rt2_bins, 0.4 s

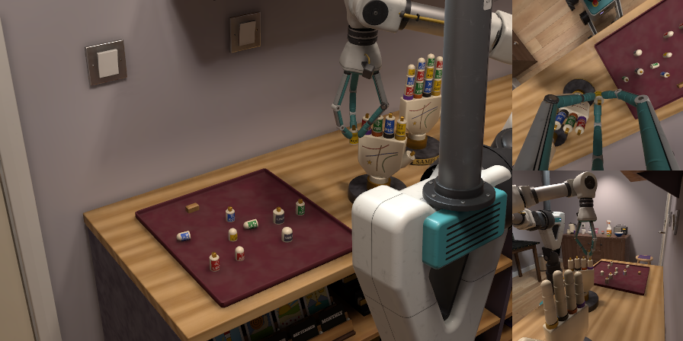R 511 -305 205, 0 0 -100, 89 46 0, 13, tips 0 -11 198, 13 7 199, -12 7 199. Base. Camera -454 647 873, 71 -51 -49, -59 -81 -1

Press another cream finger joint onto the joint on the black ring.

0 131 71 171 129 128 74 255 128 128 128 128 128 128 128 128 128 128 128 128
